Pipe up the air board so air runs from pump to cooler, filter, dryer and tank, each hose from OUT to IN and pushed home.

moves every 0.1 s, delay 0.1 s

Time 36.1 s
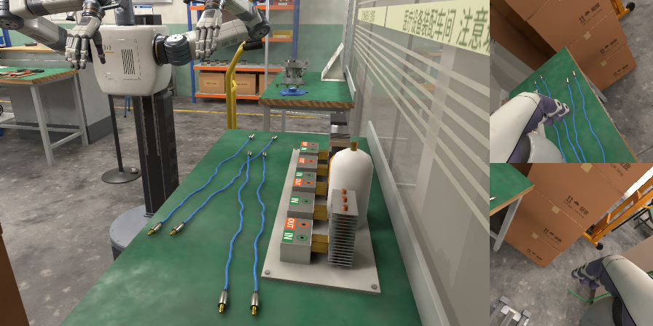C522 R376537541500600500480500402096t515488623i521606624m504606625r487607622l472604602e298499574 L463532561500600500520500598096t515512623i521394624m504394625r487393622l472396602e507513651

hold
B504500500
B514500500
B528500500
B542500500
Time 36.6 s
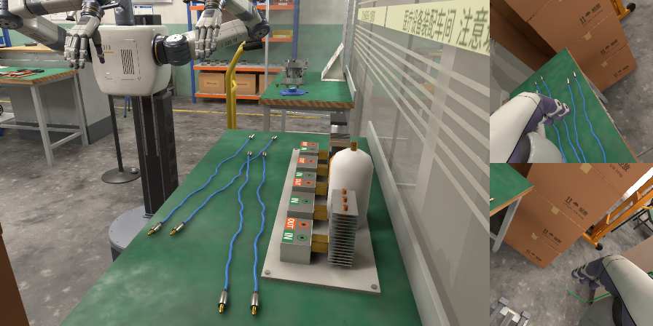C522 R375536537500600499480499402096t515488623i521606624m504606625r487607622l472604602e297499568 L462532557500600500520500598096t515512623i521394624m504394625r487393622l472396602e506513646

B553500500
B561500500
B564500500
B564500500
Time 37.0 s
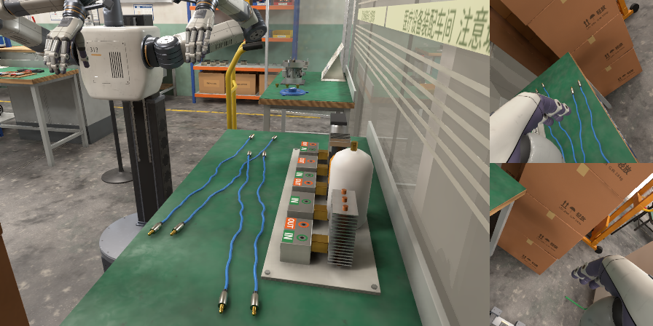C522 R370537512500600500480500402096t515488623i521606624m504606625r487607622l472604602e292499545 L457532532500600500520500598096t515512623i521394624m504394625r487393622l472396602e501513623

B559500500
B551500500
B541500500
B529500500
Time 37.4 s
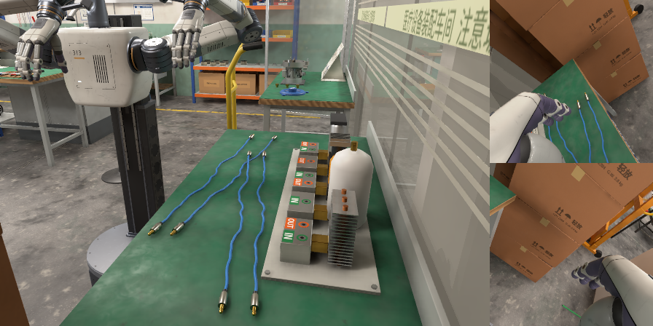C522 R365537489500600500480500402096t515488623i521606624m504606625r487607622l472604602e288499523 L452533509500600501520499598096t515512623i521394624m504394625r487393622l472396602e496513601

B514500500
B504500503
B501500508
B503500515
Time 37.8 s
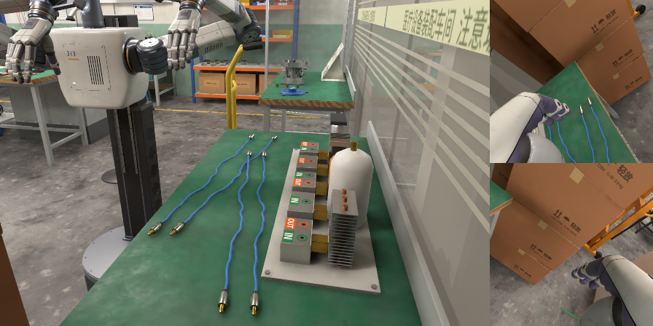C522 R365537486500600500480500402096t515488623i521606624m504606625r487607622l472604602e287499519 L452532506500600500520500598096t515512623i521394624m504394625r487393622l472396602e496513597

B506500522
B509500529
B512499535
B514499542
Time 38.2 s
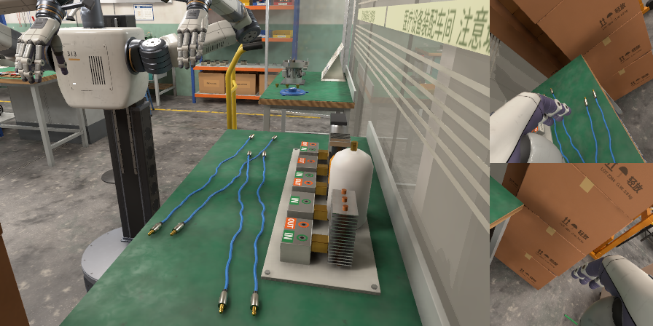C522 R373537484500600500487500401096t515488623i521606624m504606625r487607622l472604602e292499512 L458532510500600500513500599096t515512623i521394624m504394625r487393622l472396602e495513603

B516499549
B519498555
B521496559
B523495564
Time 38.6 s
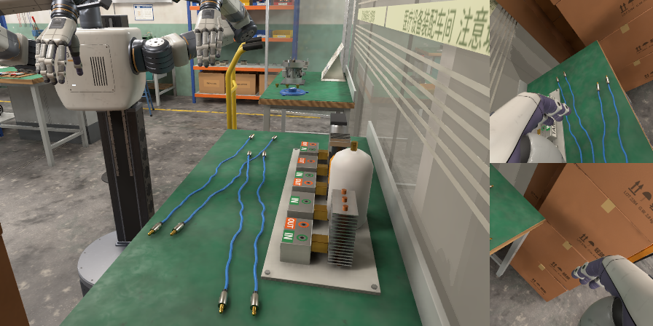C522 R388537480500600500502500400096t515488623i521606624m504606625r487607622l472604602e303499497 L468532518500600500498500600096t515512623i521394624m504394625r487393622l472396602e492513614

B524494569
B526492575
B528490579
B529488581
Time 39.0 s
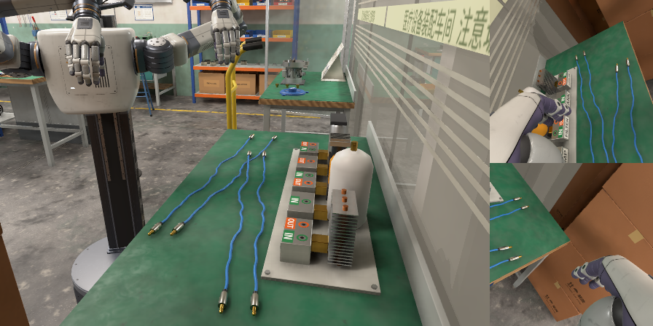C522 R410537476500600500525500403096t515488623i521606624m504606625r487607622l472604602e326499471 L480532532500600500475500597096t515512623i521394624m504394625r487393622l472396602e479513633

B529486583
B530483584
B529480586
B529478588
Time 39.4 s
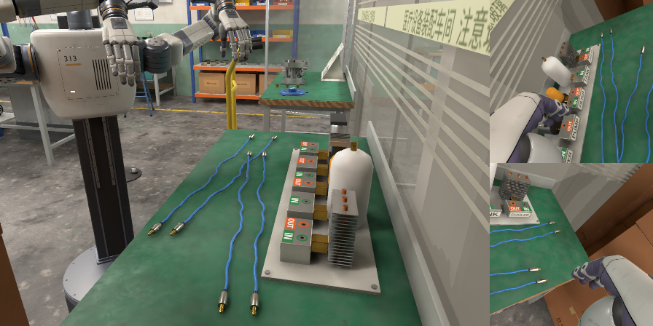C522 R431537477500600500548500412096t515488623i521606624m504606625r487607622l472604602e350499452 L484532548500600500452500588096t515512623i521394624m504394625r487393622l472396602e459513646

B528477589
B526476587
B523474586
B521473586
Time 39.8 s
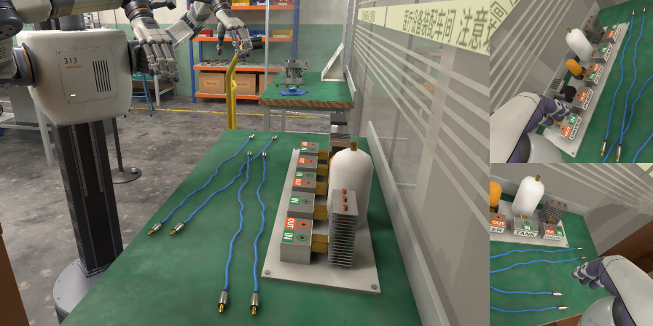C522 R446537482500600500566500425096t515488623i521606624m504606625r487607622l472604602e370499441 L482532564500600500434500575096t515512623i521394624m504394625r487393622l472396602e439513652

B519473583
B516474580
B514474577
B511475574
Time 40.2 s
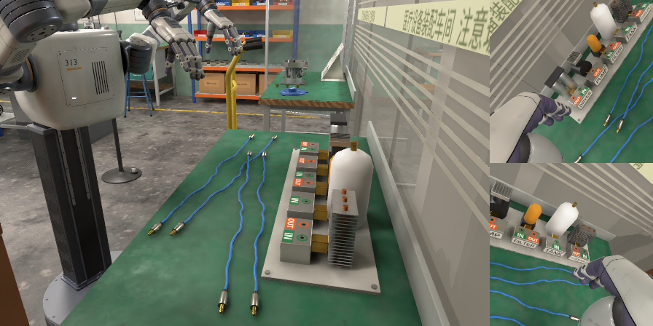C522 R458537493500600500584500445096t515488623i521606624m504606625r487607622l472604602e399499433 L471532582500600500416500555096t515512623i521394624m504394625r487393622l472396602e403513656

B509476570
B507479564
B506481559
B504483554
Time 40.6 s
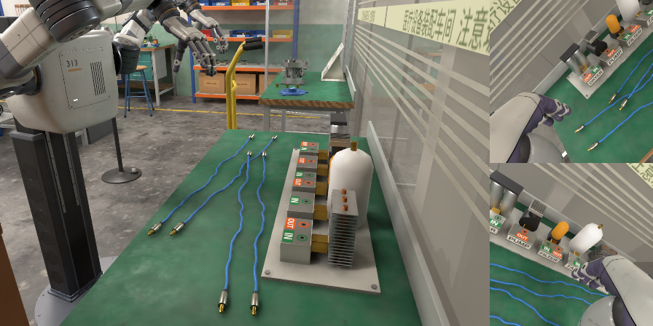C522 R462537505500600500593500462096t515488623i521606624m504606625r487607622l472604602e416499435 L458532594500600500407500538096t515512623i521394624m504394625r487393622l472396602e377513653

B503484548
B502487541
B501489535
B500492528
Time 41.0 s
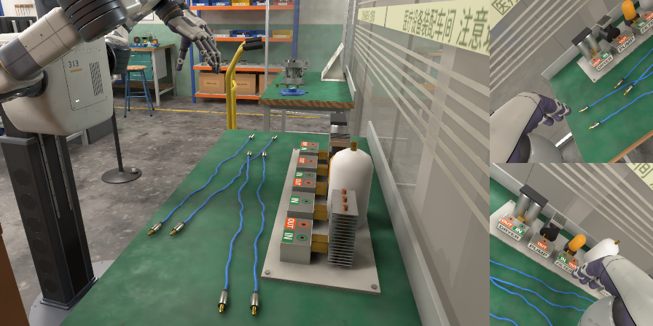C522 R463537513500600500597500474096t515488623i521606624m504606625r487607622l472604602e426499438 L448532601500600500403500526096t515512623i521394624m504394625r487393622l472396602e359513650

B500494521
B500496514
B500498507
hold
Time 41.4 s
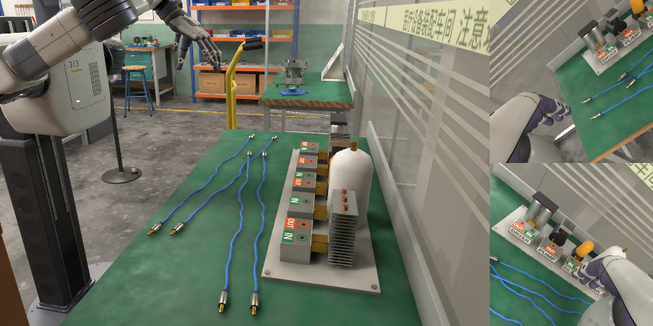C522 R462537517500600500598500479096t515488623i521606624m504606625r487607622l472604602e429499439 L443532604500600500402500521096t515512623i521394624m504394625r487393622l472396602e353513648

hold
hold
R500503500e500503500 L500504500e500504500
R500511500e500511500 L500511500e500511500
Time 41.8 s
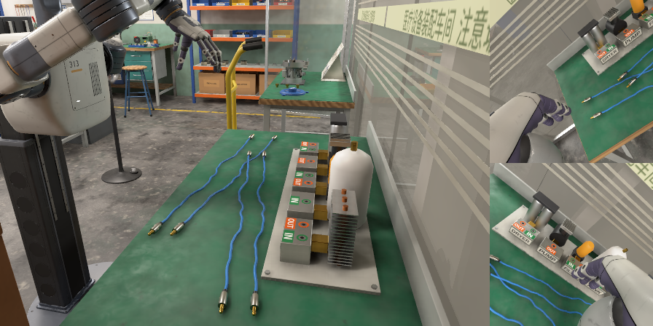C522 R462537517500600500598500479096t515488623i521606624m504606625r487607622l472604602e429500439 L444533604500600500402500521096t515512623i521394624m504394625r487393622l472396602e353513648

R500520500e500519500 L500519500e500519500
R500524500e500523500 L500523500e499523500
R500522500e500523500 L500522500e500523500
R500515500e500516500 L500515500e500517500
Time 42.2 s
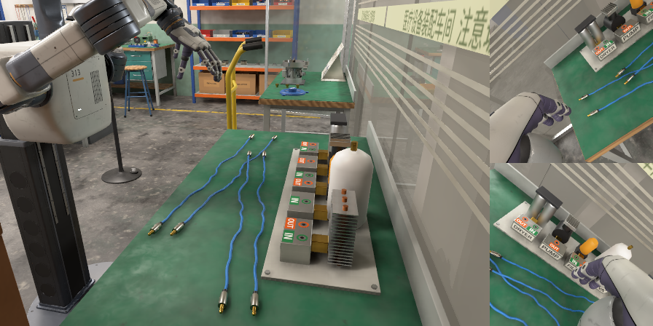C522 R462545517500600500598500479096t515488623i521606624m504606625r487607622l472604602e429506439 L444540604500600500402500521096t515512623i521394624m504394625r487393622l472396602e353519648

hold
L500501500
hold
hold
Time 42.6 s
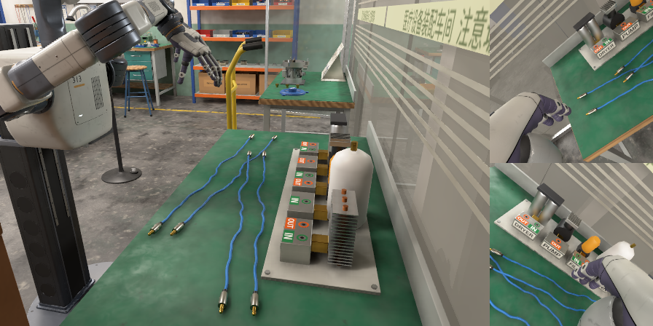C522 R462547517500600500598500479096t515488623i521606624m504606625r487607622l472604602e429510439 L444542604500600500402500521096t515512623i521394624m504394625r487393622l472396602e353523648

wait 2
Li499500500m500504500
Li498500500m500524497r500516501l500505502
Li496500500m501551480r500543492l502529507
Li495500500m502555456r502562465l506558491
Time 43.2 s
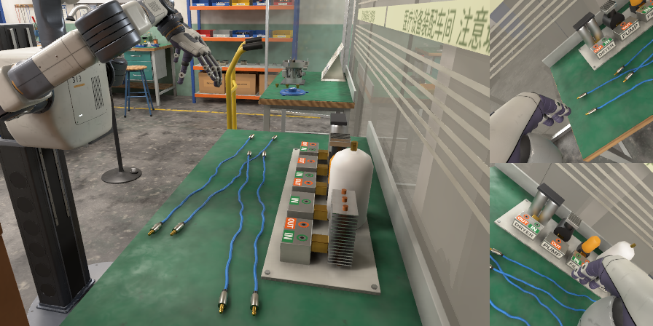C522 R462547517500600500598500479096t515488623i521606624m504606625r487607622l472604602e429510439 L444543604500600500402500521095t515512623i520394624m504409624r487402622l472399604e353523648

Lm502535456r503549448l507559463
Lm501513473l505534455
Lr501504479l501508466
Lm500501495l500500489
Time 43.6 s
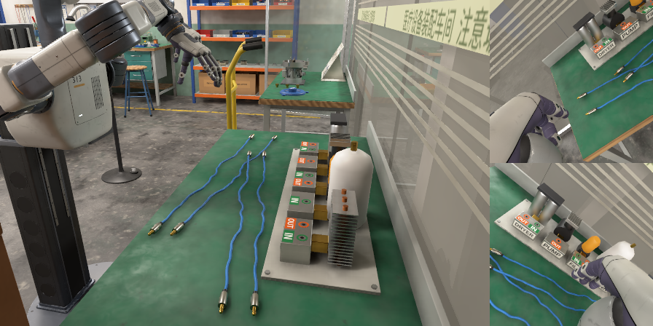C522 R462547517500600500598500479096t515488623i521606624m504606625r487607622l472604602e429510439 L444543604500600500402500521071t515512623i515396624m506456579r490461572l479462568e353523648

Lr500499495l501500495
Ri499500500m500496500 Lr500500498
Ri497500500m500476497r500484501l500495502 Lr500500498
Ri496500500m501449480r500456492l502471507 Lr500500499l500499499
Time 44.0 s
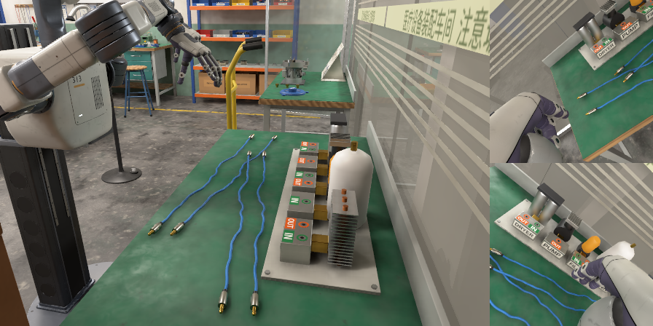C522 R462547517500600500598500479096t515488623i521606624m504604625r487606622l472604602e429510439 L444543604500600500402500521071t515512623i515396624m506456575r490460567l479462560e353523648

Ri495500500m502445456r502438465l506442491
Rm502465456r503452448l507441463
Rm501487473r503478457l505466455
Rl501493468
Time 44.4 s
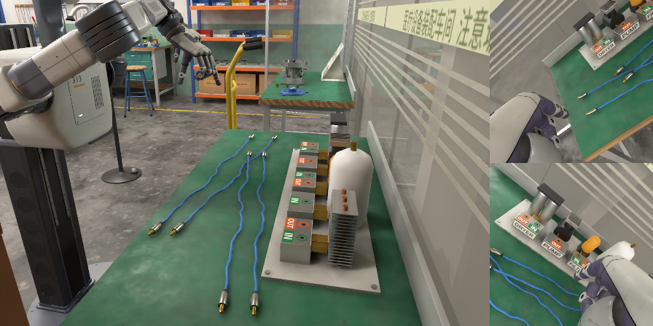C522 R462547517500600500598500479072t515488623i515605624m506545582r490541580l479540583e429510439 L444543604500600500402500521071t515512623i515396624m506456575r490460566l479461559e353523648

Rm500499495r500500495l500501487
Rr500500496l500500494
hold
hold
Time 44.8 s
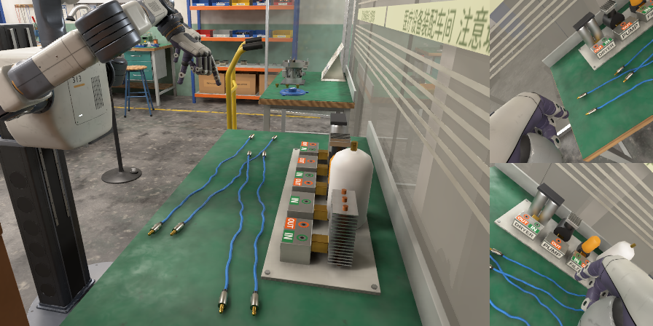C522 R462547517500600500598500479072t515488623i515605624m506544575r490540569l479539561e429510439 L444543604500600500402500521071t515512623i515396624m506456575r490460566l479461559e353523648

hold
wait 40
R501501501502500501500
R502502502505501502500
R504504502509502503500
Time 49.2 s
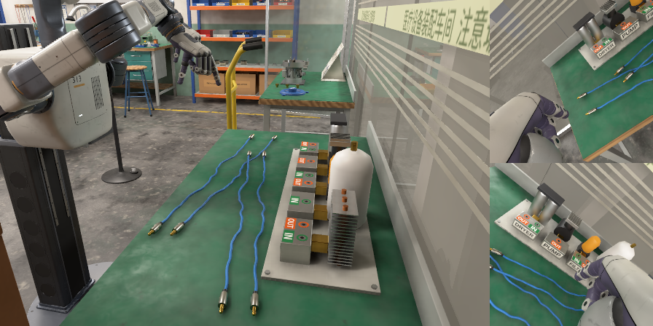C522 R462547517499600502598501479072t515488623i515605624m506544575r490540567l478539559e429511439 L443543604500600500402500521071t515512623i515396624m506456575r490460566l479461559e353523648

R505505503512504504500e500508489
R507506504516505505500e500511486
R508506505520506506500e499513482
R510506506525507508500e499517479
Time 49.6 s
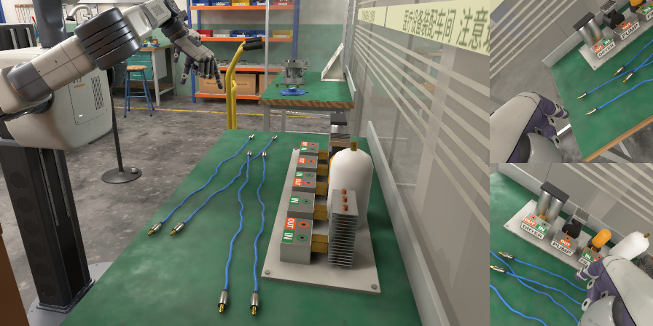C522 R464549519495599516596509475072t515488623i515605624m506544575r490540567l478539559e429513436 L444543604500600500402500521071t515512623i515396624m506456575r490460566l479461559e353523648

R512505506528509509500e498521475
R514502504531512511500e497523474
R516500502534514512500e496527473
R520497499537516514500e493529470
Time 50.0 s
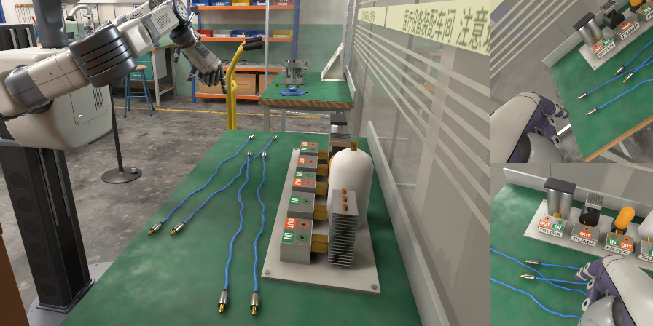C522 R469550523487582556589534471072t515488623i515605624m506544575r490540567l478539559e428524424 L444543604500600500402500521071t515512623i515396624m506456575r490460566l479461559e353523648

R523494494539518515500e491531470
R527490488541520516500e487532468
R531488479544522517500e483535466
R536487469546524519500e479537465
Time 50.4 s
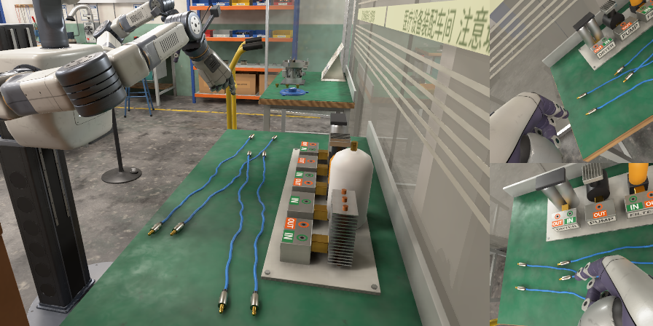C522 R477547522491545589574562475072t515488623i515605624m506544575r490540567l478539559e425533415 L444543604500600500402500521071t515512623i515396624m506456575r490460566l479461559e353523648

R539487457547526520500e476536467
R542489443548528520500e473536469
R543493429549529519500e467536468
R542497415550529518500e464532470
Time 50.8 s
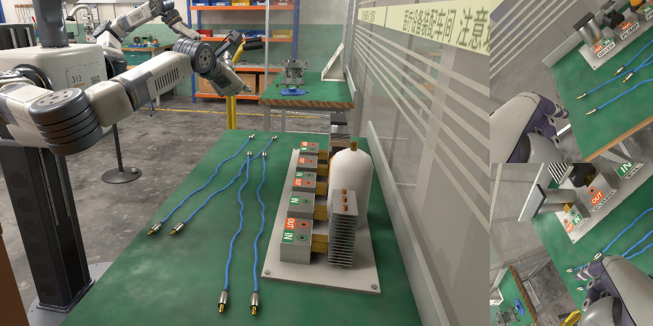C522 R496539503527478594546588508072t515488623i515605624m506544575r490540567l478539559e413550399 L444543604500600500402500521071t515512623i515396624m506456575r490460566l479461559e353523648

R537502403551530517500
R531508392551531516500
R523512388552530513500
R517512390553529510500
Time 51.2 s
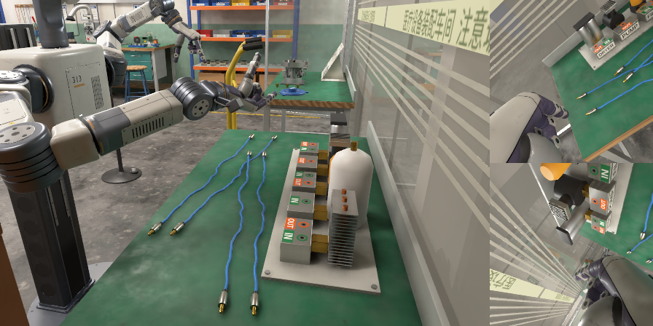C522 R512539462567440543538578550072t515488623i515605624m506544575r490540567l478539559e398560388 L444543604500600500402500521071t515512623i515396624m506456575r490460566l479461559e353523648

R512512402554527507500e477516491
R510509421550524505500e489516498
R509512435547522505500e498516503
R507514441544522505500e504514506
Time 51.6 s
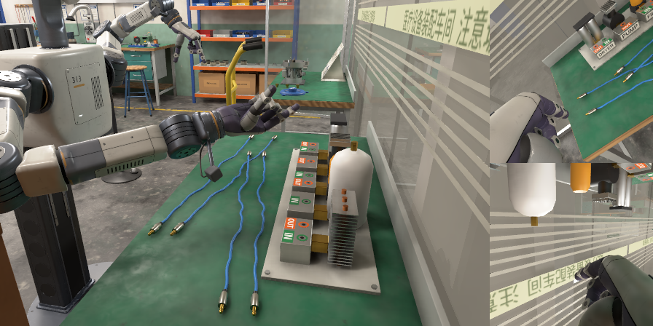C522 R517543423577442472555536576072t515488623i515605624m506544575r490540567l478539559e391567386 L443543604500600500402500521071t515512623i515396624m506456575r490460566l479461559e353523648

R503520443542524506500e505514507
R497526443542526507500e506515508
R490529445541527507500e505515508
R484530450538527507500e504514507
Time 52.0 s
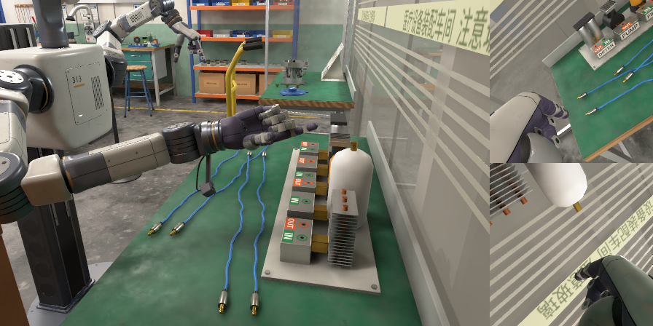C522 R517551400565473429574503567072t515488623i515605624m506544575r490540567l478539559e392571388 L444543604500600500402500521071t515512623i515396624m506456575r490460566l479461559e353523648

R479530457535525507500e504513507
R476528465532523507500e503512506
R474527472529521507500e502511506
R473527479526520507500e503510506
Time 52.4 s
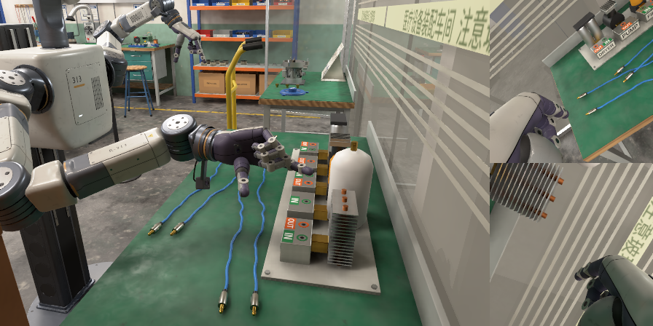C522 R507567379533524409594485530072t515488623i515605624m506544575r490540567l478539559e393577391 L444543604500600500402500521071t515512623i515396624m506456575r490460566l479461559e353523648

R474526485524518508500e502509506
R475525490522515508500e502509505
R477522494519512507500e501508504
R479519496516511507500e500506503
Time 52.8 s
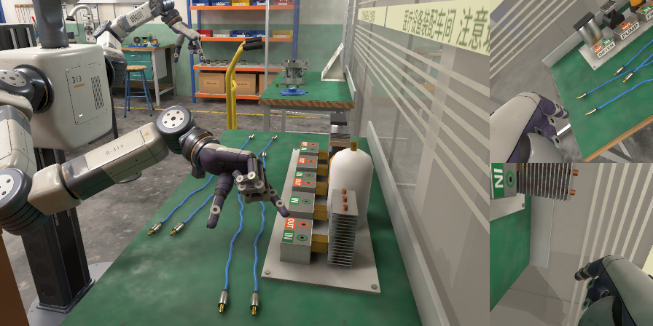C522 R496579374509555417599490504072t515488623i515605624m506544575r490540567l478539559e393581392 L444543604500600500402500521071t515512623i515396624m506456575r490460566l479461559e353523648

R483515498513509506500e501504503
R486513500511507505500e501504503
R490510501508504503500e500504502
R493505500505503502500
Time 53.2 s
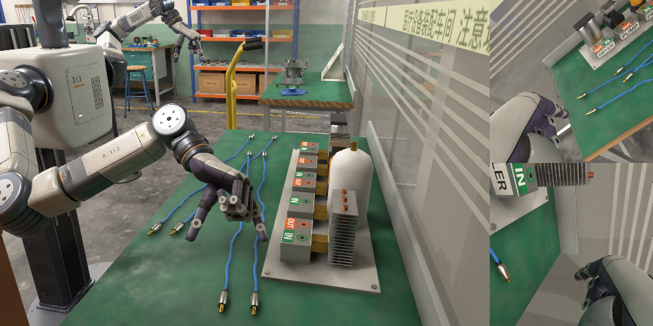C522 R489585373496568426600497492072t515488623i515605624m506544575r490540567l478539559e393582393 L444543604500600500402500521071t515512623i515396624m506456575r490460566l479461559e353523648

R497503500
hold
R500500500
hold
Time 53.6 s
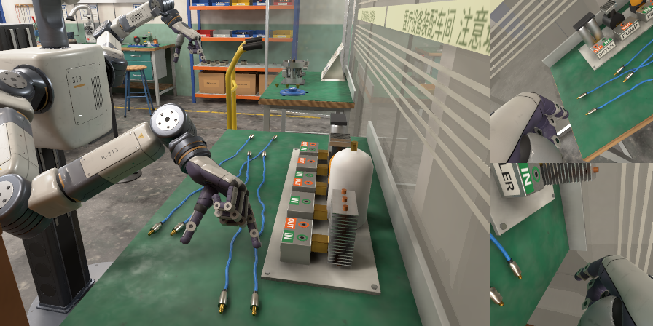C522 R487586373493571430599500490072t515488623i515605624m506544575r490540567l478539559e393583393 L444543604500600500402500521071t515512623i515396624m506456575r490460566l479461559e353523648

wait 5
L501501500
L503504500499500501500e505504503
L506507501497499502500e510508505
L510511501496499503500e515511507
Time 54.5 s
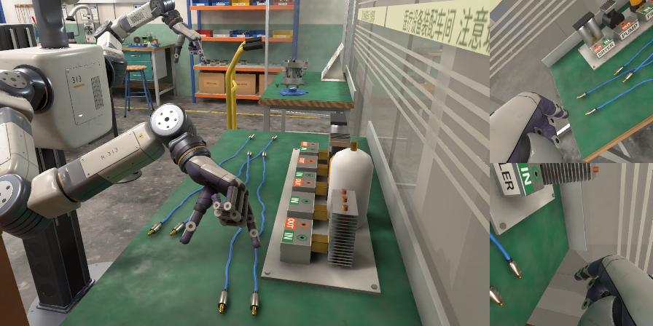C522 R487586373493571430599500490072t515488623i515605624m506544575r490540567l478539559e393583393 L444543604499600499402499521071t515512623i515396624m506456575r490460566l479461559e354524649

L513514500496499504500e521512508
L516518499496499504500e526516509
L519521497495499505500e530520510
L521525494495499506500e537521508
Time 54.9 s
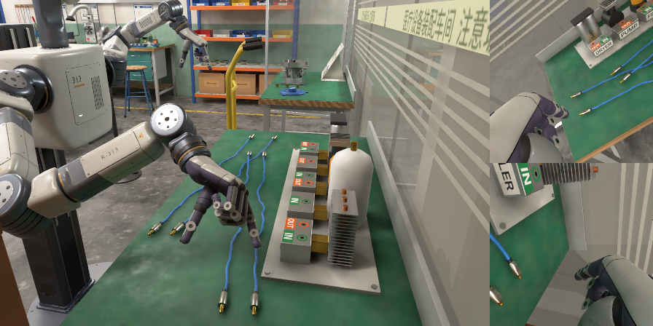C522 R487586373493571430599500490072t515488623i515605624m506544575r490540567l478539559e392583393 L450550603493599492402495520071t515512623i515396624m506456575r490460566l479461559e364531653

L524527490496499508500e543520507
L526530486498499508500e547522505
L528533481499500509500e552521502
L528533477501501509500e554519498
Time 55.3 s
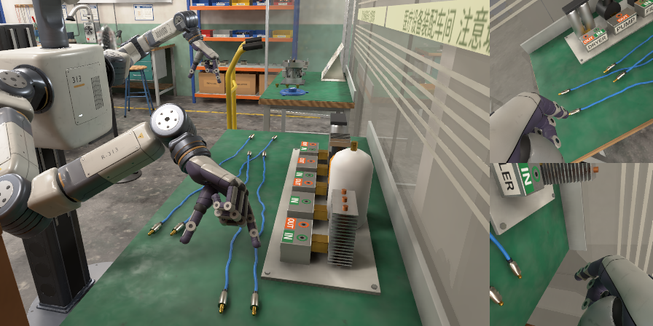C522 R487586373493571430599500490072t515488623i515605624m506544575r490540567l478539559e393583393 L460562598482598488403484519071t515512623i515396624m506456575r490460566l479461559e382539655

L528534472503501509500e558515494
L527535468505501509500e560515488
Re500499500 L527533464508501508500e562511483
L526532462510501506500e563507477
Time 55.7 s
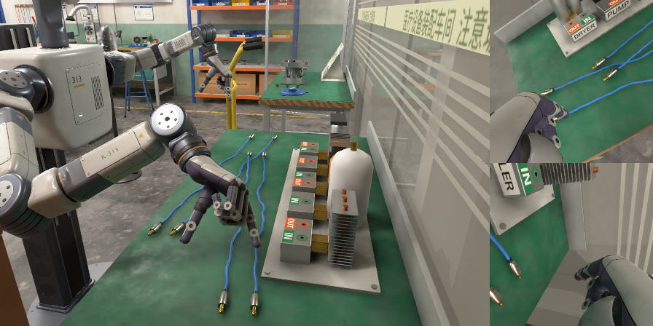C522 R487586373493571430599500490072t515488623i515605624m506544575r490540567l478539559e392582393 L470576586469595494406471519071t515512623i515396624m506456575r490460566l479461559e406545651

Re499499499 L525528460513502504500e561500472
Re499500499 L522527461515502503500e558496468
R500500500 L520523462517502500500e554492464
L519520464519502497500e550489461
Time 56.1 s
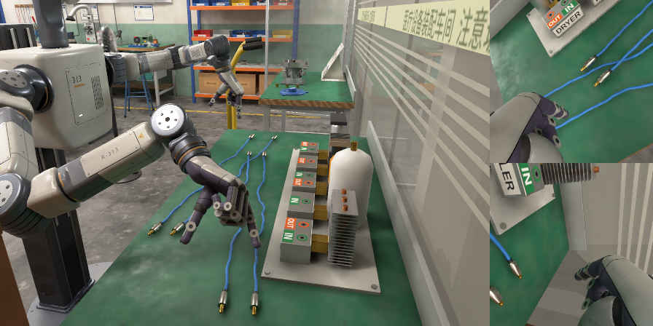C522 R487586373493571430599500490072t515488623i515605624m506544575r490540567l478539559e392582393 L478585574465593511408464516071t515512623i515396624m506456575r490460566l479461559e424545642

L518517466519502495500e545485459
L518512470520502493500e540482457
L517508473519501490500e535482456
L517504476519501488500e529480458
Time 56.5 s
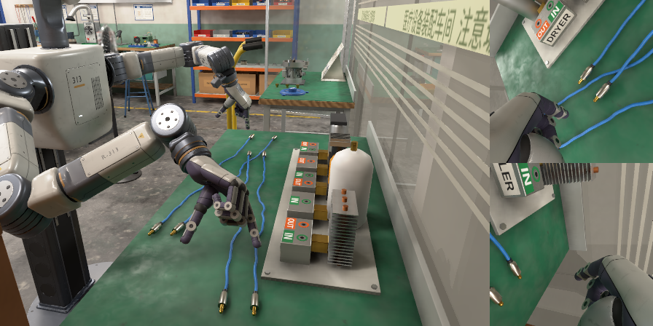C522 R487586373493571430599500490072t515488623i515605624m506544575r490540567l478539559e393582393 L486591562472589536406467509071t515512623i515396624m506456575r490460566l479461559e442540626

L516501479518501488500e524479459
L515498482516502488500e519479460
L514495484515502487500e515481463
L513493487513502487500e511483468
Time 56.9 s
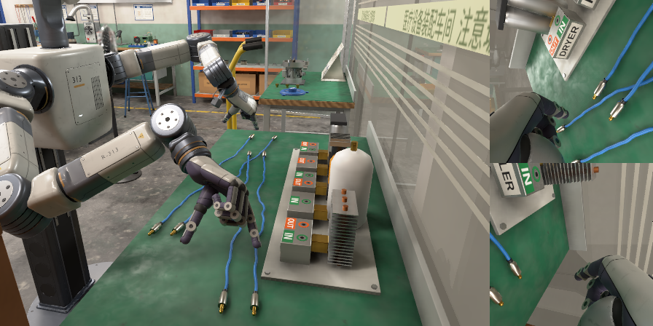C522 R487587373493571430599500490072t515488623i515605624m506544575r490540567l478539559e392582393 L494590554489580559401484504071t515512623i515396624m506456575r490460566l479461559e454530606

L511493489511502488500e508485472
L509493491509501490500e506488476
L507495493507501492500e504491481
L506495495505501494500e502492488
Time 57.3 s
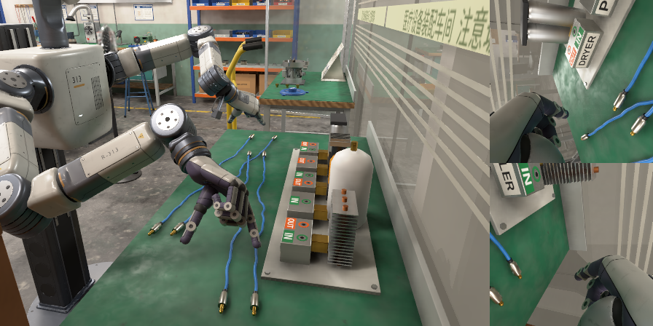C522 R487586373493571430599500490072t515488623i515605624m506544575r490540567l478539559e392582393 L498587551500573568400496504071t515512623i515396624m506456575r490460566l479461559e456526598

L503497497
L501498499501500499500
hold
hold
hold
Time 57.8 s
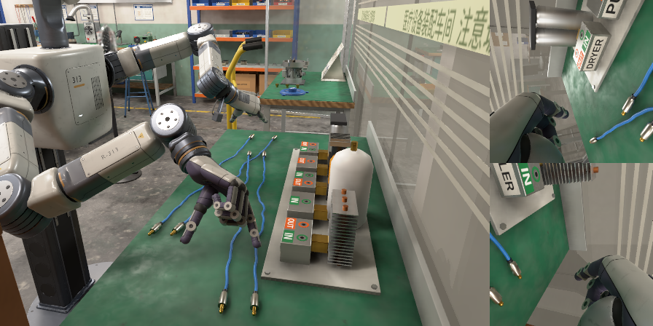C522 R487586373493571430599500490072t515488623i515605624m506544575r490540567l478539559e392582393 L499586550503571571400500505071t515512623i515396624m506456575r490460566l479461559e457524594

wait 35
R500501500t500505502i500490502 L500501500t500495501i500505501
R500502500t500512502i500483502 L500502500t500488501i500512501
R500503500t500511501i500484501 L500504500t500487501i500512500
R500505500t500512500i500489500 L500505500t500487500i500507499
R500506500t500509500i500489500 L500506500t500488500i500508499
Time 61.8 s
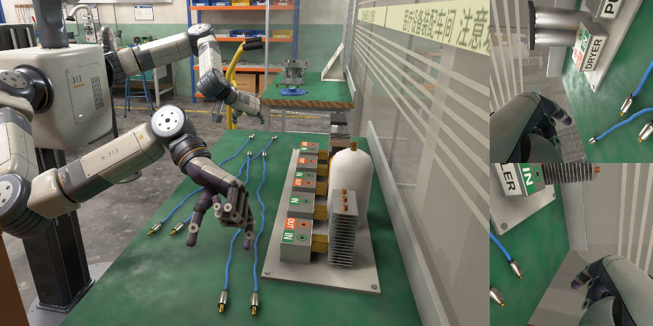C522 R487587373493571430599500490050t515500625i515587625m506544575r490540567l478539559e392583393 L499588550503571571400500505050t515498624i515410625m506456575r490460566l479461559e457524594

R500507500t500511500i500488500 L500507500t500487500i500512500
R500507500t500511500i500489500 L500508500t500487500i500513500
R500508500t500510500i500488500 L500508500t500489500i500512500
R500508500t500510500i500490500 L500507500t500490500i500512500
